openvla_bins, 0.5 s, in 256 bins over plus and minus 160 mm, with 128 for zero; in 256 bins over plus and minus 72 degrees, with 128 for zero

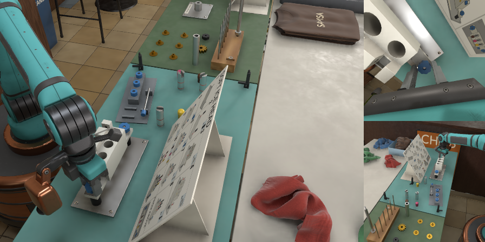R -221 158 824, -1 71 71, 74 48 -47, 37. Camera 1572, 0 -71 -70

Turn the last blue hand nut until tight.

128 128 128 128 53 54 86
